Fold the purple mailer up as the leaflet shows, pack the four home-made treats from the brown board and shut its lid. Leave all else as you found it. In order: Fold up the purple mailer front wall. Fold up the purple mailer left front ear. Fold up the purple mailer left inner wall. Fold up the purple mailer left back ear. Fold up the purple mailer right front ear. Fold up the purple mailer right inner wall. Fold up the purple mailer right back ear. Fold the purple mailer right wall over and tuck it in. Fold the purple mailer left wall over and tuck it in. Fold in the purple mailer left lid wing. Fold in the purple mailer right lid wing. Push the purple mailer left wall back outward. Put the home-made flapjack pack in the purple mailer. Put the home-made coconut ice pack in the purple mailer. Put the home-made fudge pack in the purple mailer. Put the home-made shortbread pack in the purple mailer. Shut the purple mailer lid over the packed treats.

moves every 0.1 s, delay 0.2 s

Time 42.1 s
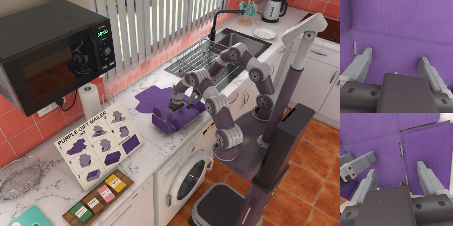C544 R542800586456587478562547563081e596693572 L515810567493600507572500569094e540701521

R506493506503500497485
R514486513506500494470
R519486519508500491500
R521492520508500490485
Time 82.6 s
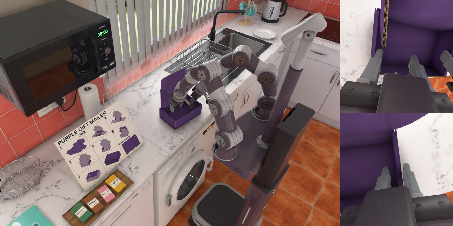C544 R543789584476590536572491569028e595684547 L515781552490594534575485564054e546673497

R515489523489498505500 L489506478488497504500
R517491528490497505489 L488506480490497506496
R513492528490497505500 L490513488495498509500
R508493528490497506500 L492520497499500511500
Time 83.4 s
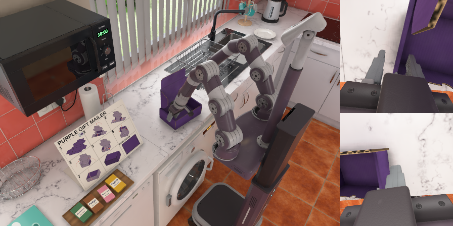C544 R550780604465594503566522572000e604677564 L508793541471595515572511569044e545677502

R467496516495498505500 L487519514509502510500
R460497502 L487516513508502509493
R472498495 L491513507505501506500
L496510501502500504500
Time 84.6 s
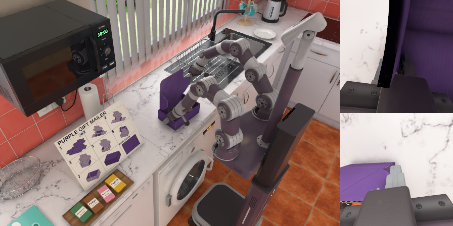C544 R535778613458590492561534571000e598688575 L501806548455585527571515569021e547698500

hold
R507498490
R517496478
R520493468500501499500
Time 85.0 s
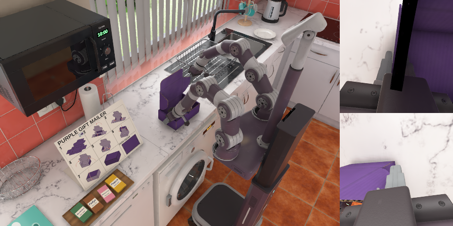C544 R535778613458590492561534571000e598688575 L501806548456585528571514569020e547698500

R515491463501501498500
R505492461503501497500
R495494461504501497500
R486497463507501500500
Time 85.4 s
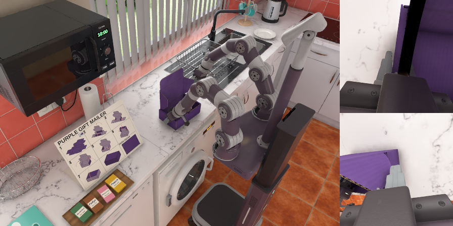C544 R542776600459591494562533571000e602680567 L501806548457585529572513568019e547698499

R478499467509500504500
R472501475509499507500 L500504499499500503500
R467504484508499508500
R465505497507499507500
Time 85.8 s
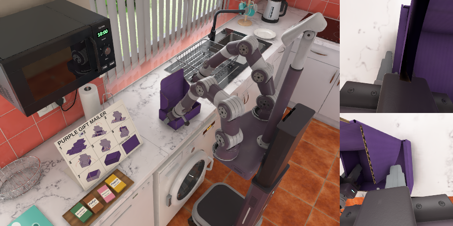C544 R536776586457590505563526574000e602675556 L501806548457586529572513568019e547698500

R466505509505499506500
R475502512503500504500
hold
hold
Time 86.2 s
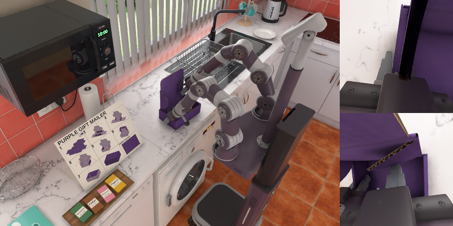C544 R522778585448585512559525576000e595679554 L501806548457585529572514568019e547698500

hold
hold
hold
hold
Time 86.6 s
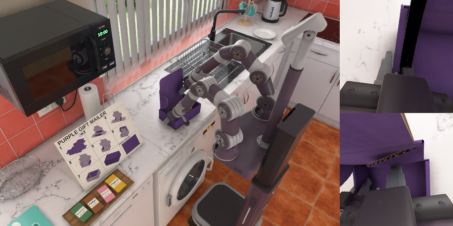C544 R521778586448584513559525576000e594680555 L501806548457585529572514568019e547698500

R501499500
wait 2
R509500490497500494500
R518502481495500487500
R523503478495501484500
R530503478495502482500
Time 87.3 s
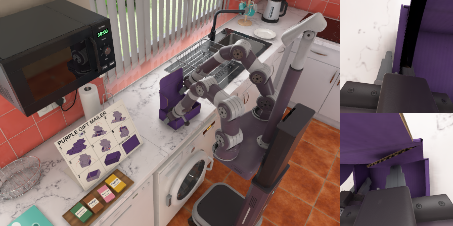C544 R522778585450586511560525576000e594679554 L501806548457585529572514568019e547698500

R541503476494503480500
R550500479495502482500 L500503499
R555497488497501488500 L500502499
R555493498 L494500493498500504509
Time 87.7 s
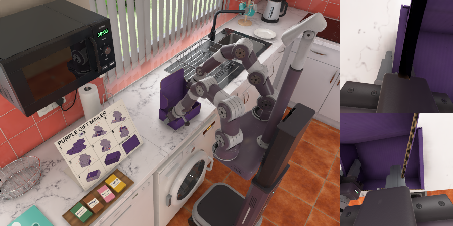C544 R535779576473596506567514573000e595676550 L501806548457585529572514568019e547698500

R556491504 L481499480496500506500
R556491506499500498517 L470498469495500507500
R556492506500501497500 L466498463
R556493506501501496533 L467499464
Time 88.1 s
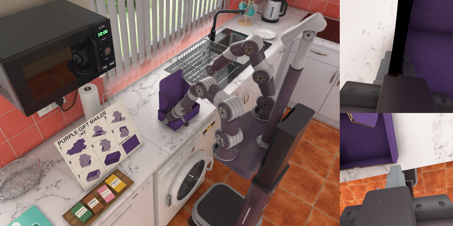C544 R557777575483598504568509572000e607669548 L498806545455585527572517568022e546698498

R557494506501500495500 L470500466
R557494507500500495515 L477500474498499503512
R557495508500500495500 L488500486
R557496509501500495516
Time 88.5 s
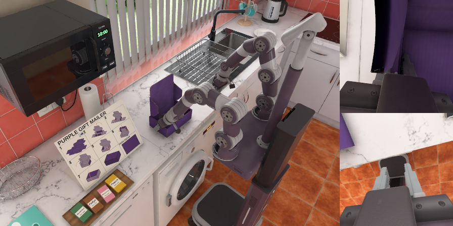C544 R580774579486599505569506572033e620664546 L485805530453585526571519567022e542700488

R557496510501500495500
R552497509501501496516 L502497498498499499514
R544498507501501496500 L507489493495497496500
R537499506501500496500 L510483488492495493500
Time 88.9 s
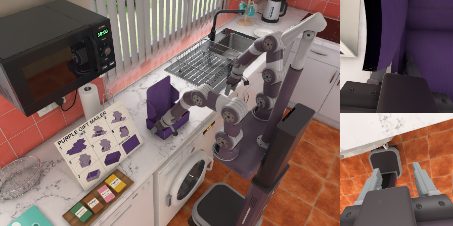C544 R603772584491599505569503572064e630661543 L482805527452584524571521567034e541700487

R532499506 L512481486490494491504
R520499504500500497500 L511480487491495491500
Re502503496 L510478488492497492500
R502499499 L508477488493498492500
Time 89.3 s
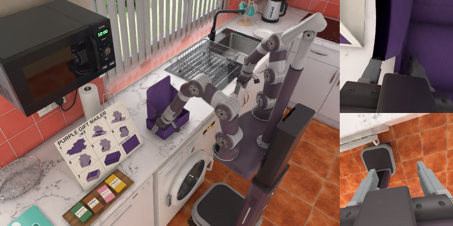C544 R618772588494600506569500572080e635661542 L486799523459590513569521569052e536687492

L507478485494497490511
L505476483496497487500
L504476483498497485513
L498479478501497483500
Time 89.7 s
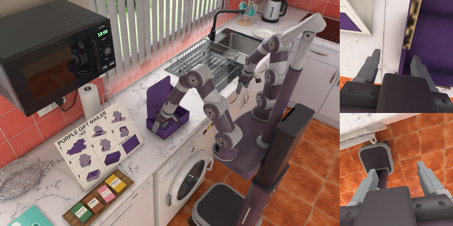C544 R620772589496600506570498572080e635662541 L489790518469595503568520570063e535676492

L489485470502496483500
L489492475503497487500
L494497487
hold
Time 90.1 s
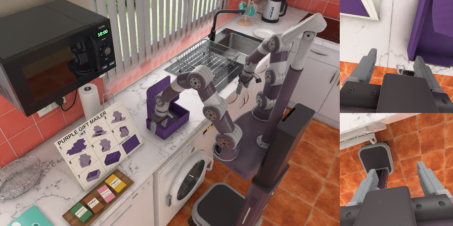C544 R621772589496600506570498572080e635662541 L488782509491600502568504573076e534674483

hold
hold
hold
hold
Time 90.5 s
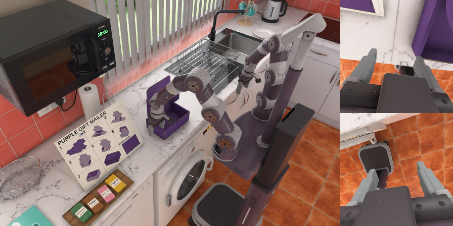C544 R620772589496600506570498572080e635662541 L486781506496600504567499574076e532674481

L501499498
hold
R502500499
hold
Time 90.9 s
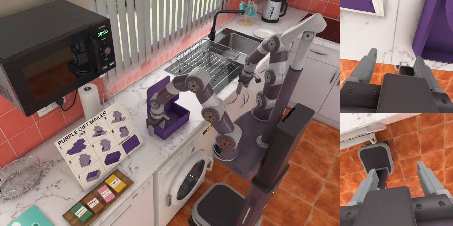C544 R620772589496600506570498572080e635662541 L486781505496600504567499574076e532674481

R501499499
R500498499e500500498 L501498499e499498501
R501494499e500495499 L501493499e499493501
R501487499e500487500 L501486499e499487501
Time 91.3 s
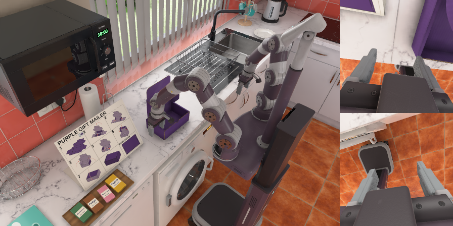C544 R621772589496600506570498572080e635662541 L486781505496600504567499574076e532674481

R501479499e500481499 L501479499e500481500
R501474499e501477496 L500474500e502477500
R501473499e501477496 L500472499e502476499
R501476500e500478499 L501475499e501478500
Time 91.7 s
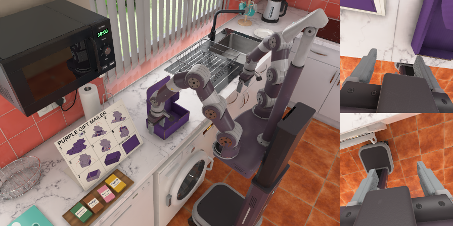C544 R620767588496600506570498572080e635657540 L486776505496600504567499574076e532669481

R501477500e500478500 L501477499e500479500
R501479499e500479500 L501479500e499480501
R501479499e500479500 L501479500e499479501
R501478499e500478500 L501478499e500479501
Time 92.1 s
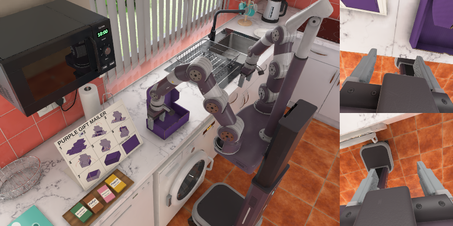C544 R621756589496600506570498572080e636648540 L486766505496600504567499574076e533659480

R501478499e500478500 L501478499e500479500
R501483499e499480504 L501482499e498481502
R500490500e499485506 L501490499e496487503
hold
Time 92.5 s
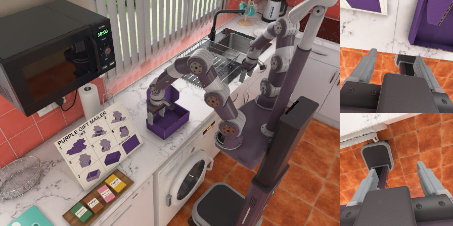C544 R621747588496600506570498572080e636639539 L486757505496600504567499574076e533650480

R501499499
R501499499
hold
hold
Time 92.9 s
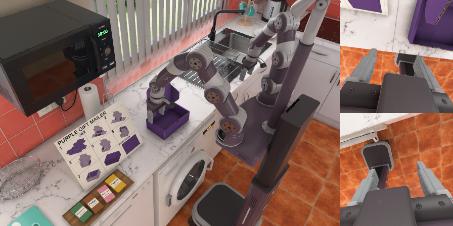C544 R620745589496600506570498572080e635635541 L486755505496600504567499574076e531647481

B500504499
B499513495
B499526491
L498500496500500500500 B498539486
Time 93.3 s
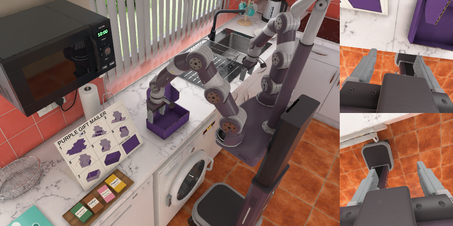C544 R620745588496600506570498572080e635635541 L486754505496600504567500574076e531647481

B498550482
B497558479
B497563478
B497566477
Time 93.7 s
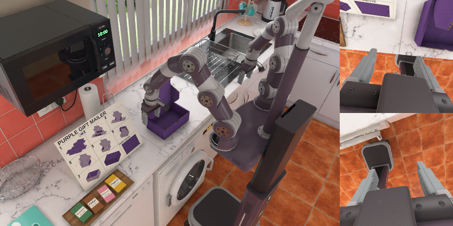C544 R615745577496600506572498569080e627635528 L478754499496600504570500572076e521647473

B498565477
B498561478
B498554480
B498545483
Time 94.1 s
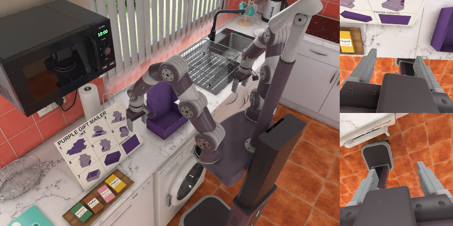C544 R602745557497600507577498564080e612635508 L461754488496600504574500567076e503647459

B498534488
B499521493
hold
hold
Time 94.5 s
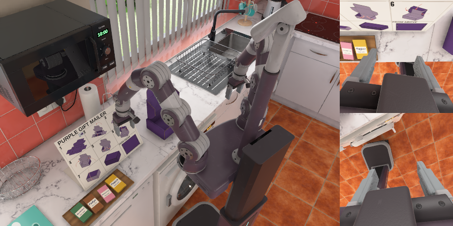C544 R592745543497600507580498560080e600635494 L447755481497600505577499563076e489647451

hold
hold
hold
hold
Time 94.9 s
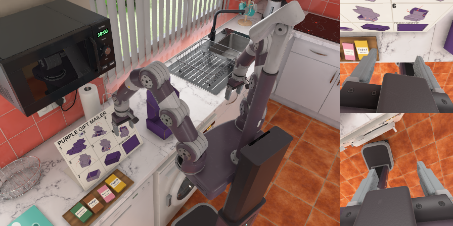C544 R593745542497600507580498560080e599636493 L447754481496600504578500563076e488647450

hold
hold
hold
L510515484500498500500
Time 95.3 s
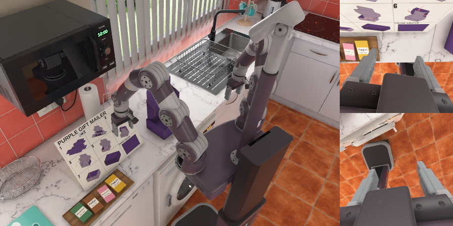C544 R592745542497600507580498560080e599635493 L446755481497600504578500563076e487647450

L516531468499495499500
L515539458499494499500
L508539457499494499500
L500538456498493499500
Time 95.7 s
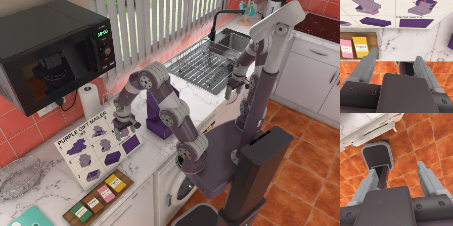C544 R592745542497600507580498560080e599635493 L450761475497600504576500565076e486648449

L491537457498493499500
L482535458498493499500
L473531460498494499500
L463525465498496500500
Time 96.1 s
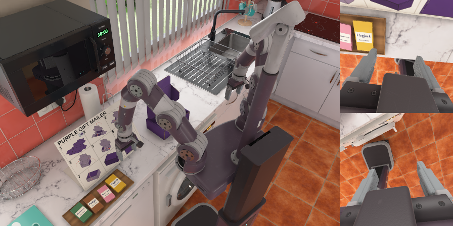C544 R592745542497600507580498560080e599635493 L451777457499600502569499572076e474655445

L459518471
L472510482
L489503493
L498499499
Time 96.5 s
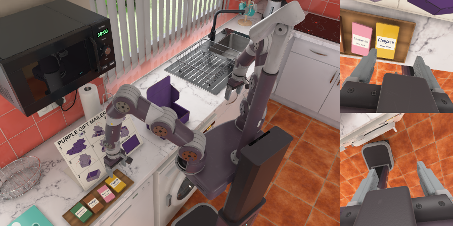C544 R592745542497600507580498560080e599635493 L437789443501600500565499576076e462666437

hold
L502500499500500500489
L507510492
L513521486500499500500
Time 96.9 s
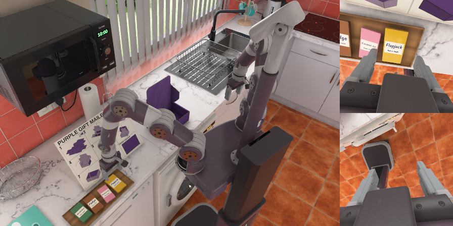C544 R592745542497600507580498560080e599635493 L434790441500600500565500576076e460667435

L513528486
L510530491
L505526495
L502519498
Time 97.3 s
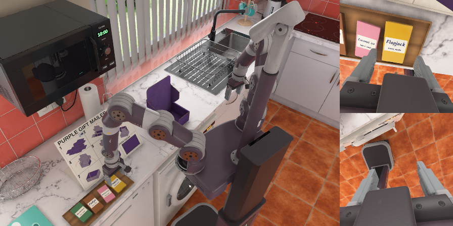C544 R592745542497600507580498560080e599635493 L438797437500600500564500577069e457672433

L501513500
L501510500
hold
hold
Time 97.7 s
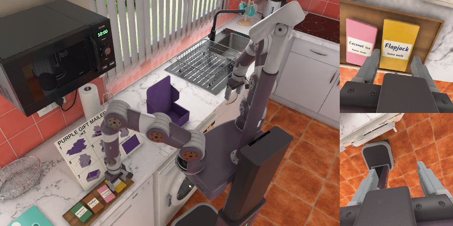C544 R592745542497600507580498560080e599635493 L439806436500600500564500577065e453680433

L501499500
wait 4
L501498500
hold
hold
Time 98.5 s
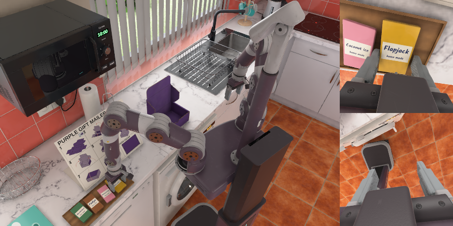C544 R592745542497600507580498560080e599635493 L439808436500600500564500577065e452682433

hold
L501499499500500500484
hold
hold
L500499499
